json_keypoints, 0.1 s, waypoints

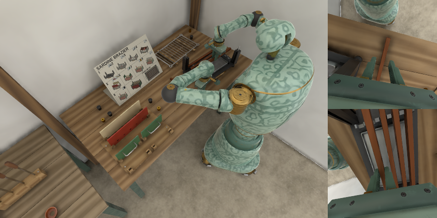R 437 -109 938, -1 1 -100, 99 -13 -1, 14. L 345 136 884, 0 1 -100, -3 100 1, 34. Base. Camera -47 823 1912, 39 -35 -85, -71 -70 -4
{"right": {"points": [437.9, -109.5, 1057.8, 420.2, -106.5, 938.0, 453.6, -110.9, 937.7]}, "left": {"points": [345.5, 135.3, 1004.3, 344.7, 162.8, 884.4, 346.2, 109.1, 884.1]}, "base": [0.0, 0.0, 0.000]}

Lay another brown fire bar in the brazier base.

{"right": {"points": [436.9, -112.2, 1015.8, 427.0, -110.3, 895.8, 446.9, -112.8, 895.8]}, "left": {"points": [345.6, 135.9, 1004.4, 345.0, 162.9, 884.4, 346.4, 109.2, 884.4]}, "base": [0.5, -0.1, 0.000]}
